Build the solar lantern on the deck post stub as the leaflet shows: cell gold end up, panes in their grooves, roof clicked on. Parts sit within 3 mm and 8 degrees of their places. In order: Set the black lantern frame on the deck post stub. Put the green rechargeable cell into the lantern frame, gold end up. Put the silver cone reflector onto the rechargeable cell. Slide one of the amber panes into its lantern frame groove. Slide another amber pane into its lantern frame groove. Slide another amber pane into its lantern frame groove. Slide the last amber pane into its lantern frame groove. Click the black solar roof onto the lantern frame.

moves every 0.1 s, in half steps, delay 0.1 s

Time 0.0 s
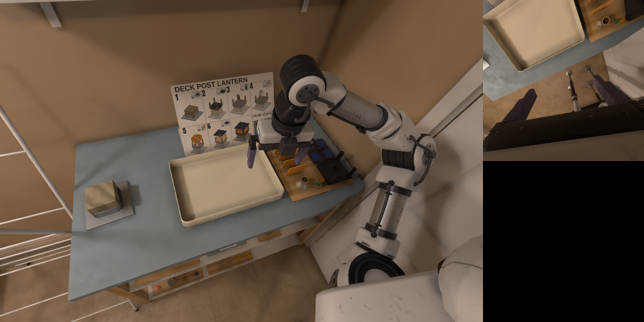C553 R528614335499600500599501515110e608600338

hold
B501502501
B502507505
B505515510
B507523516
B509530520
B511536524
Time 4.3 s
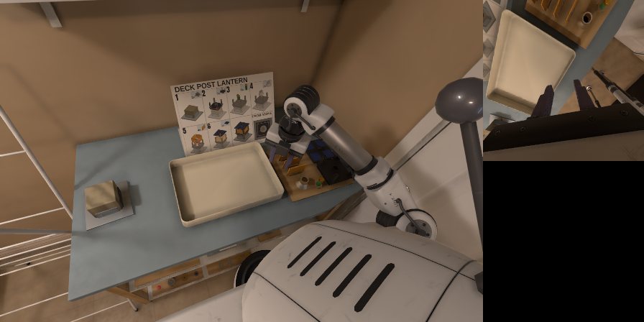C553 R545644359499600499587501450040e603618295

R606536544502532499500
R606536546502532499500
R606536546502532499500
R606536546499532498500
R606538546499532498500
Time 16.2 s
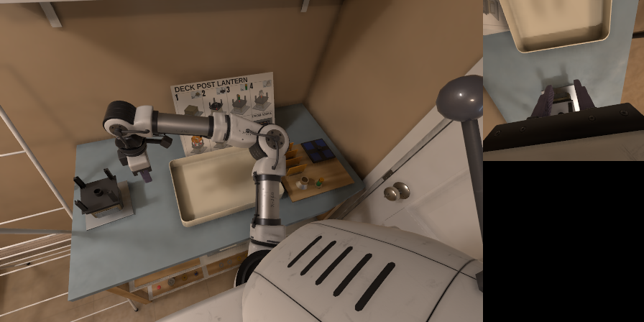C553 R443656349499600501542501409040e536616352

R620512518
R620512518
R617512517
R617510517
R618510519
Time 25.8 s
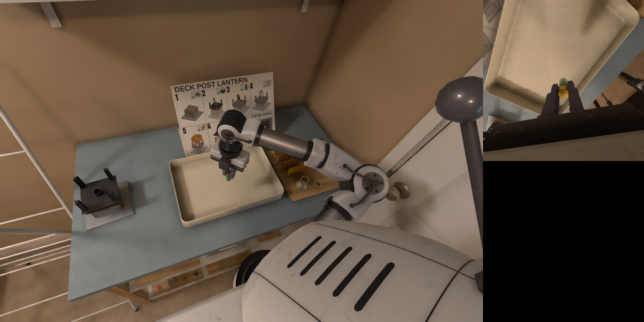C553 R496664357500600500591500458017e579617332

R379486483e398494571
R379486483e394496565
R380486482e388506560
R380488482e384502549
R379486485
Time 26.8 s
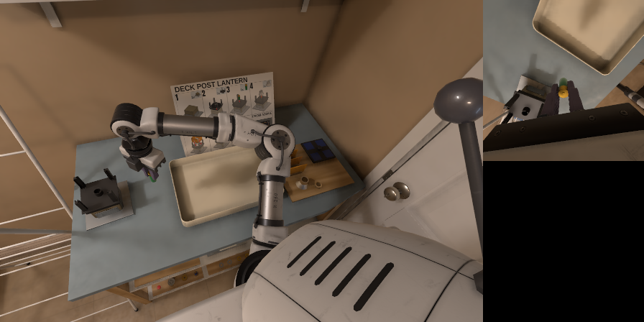C553 R435657348500600500591500458017e521617352

R379488483
R379488483
R381492484
R395502486
R415516489
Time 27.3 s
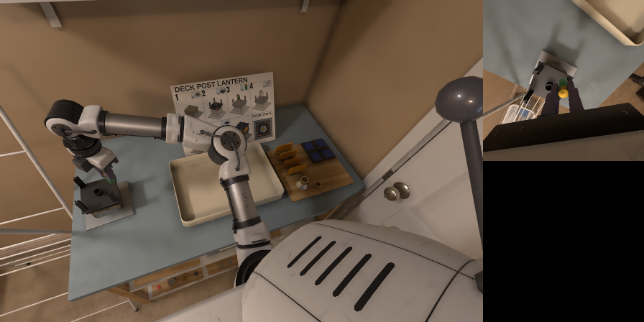C553 R405655343500600499591499458017e491617346

R447536494
R474552499
R492546503
R499528503
R501512502
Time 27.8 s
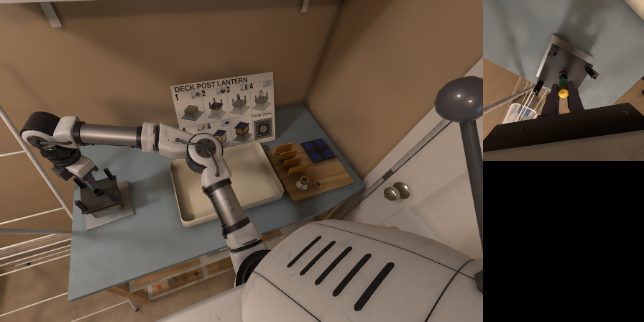C553 R395664342500600500591500458017e485622345

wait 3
R500500500
hold
hold
R500508500
R502518499
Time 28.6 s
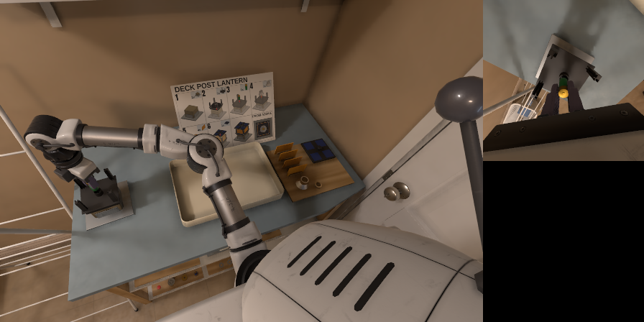C553 R395665342500600500591500458017e485622345

R502524499
R500522500
R500520500
R500520500
R500516500
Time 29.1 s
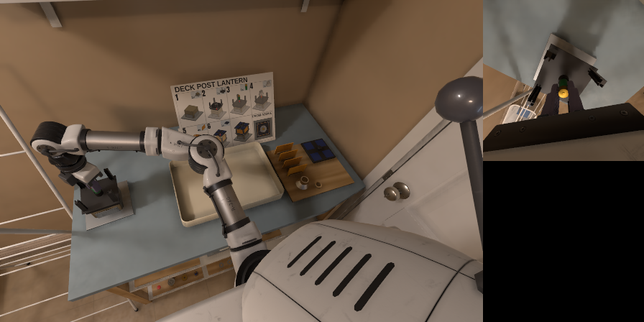C553 R395671342500600500591500458017e485625346

R500512500
hold
hold
R500502500499500498521
hold
hold
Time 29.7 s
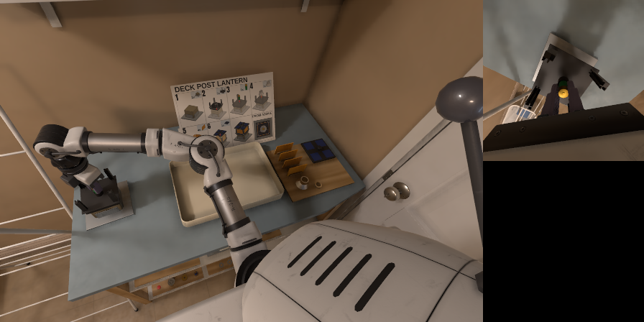C553 R395672342500600500591500458017e485625347

hold
hold
hold
hold
hold
R500472500
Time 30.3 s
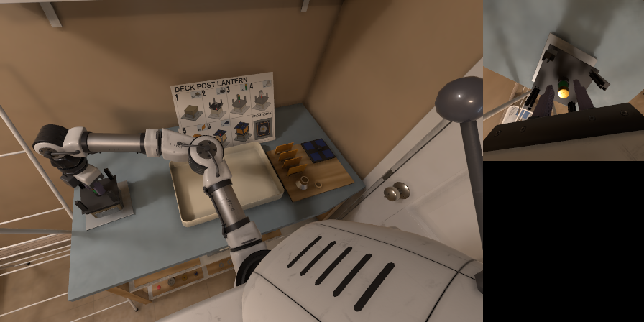C553 R395672342500600500591500458038e485625347

R504442500500500500510
R527418503
R555418510
R587440517
R607470518
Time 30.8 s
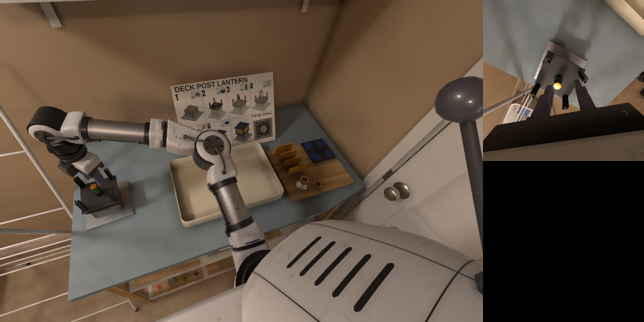C553 R405656343500600500591500458048e493617347

R618496520
R620508520500500500500
R620514520
R620514520
R620514520
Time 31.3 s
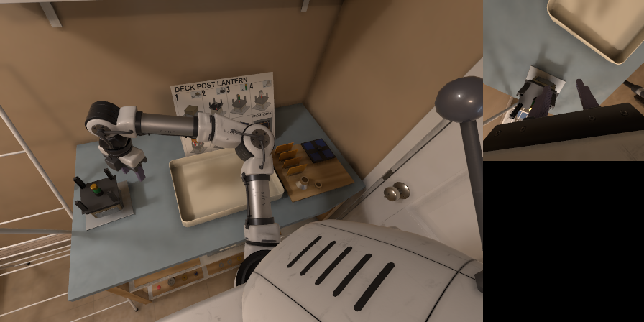C553 R434657349499600501591501458048e523617353

R620514520
R620514520
R620514520
R620514520
R620514520
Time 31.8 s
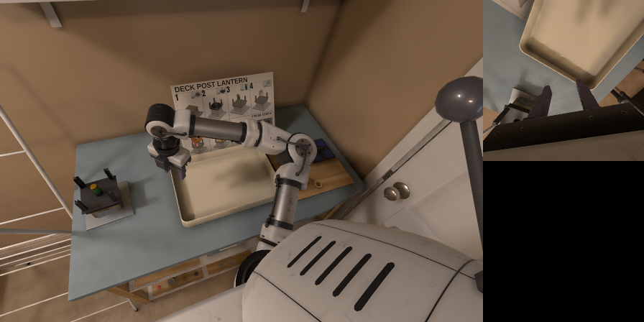C553 R464660354500600500591501458048e553622350

R618514520
R618514520e607508444
R618514520e606494429
R620514520e599504427
R620514520e591510424
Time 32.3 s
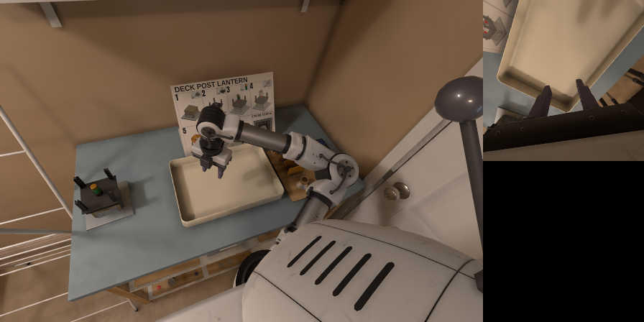C553 R494664359500600500591500458048e579626335

R618514520e582500416
R618512519e575500415
R618512519e566496412
R618514520e558502415
R619512522e549514424
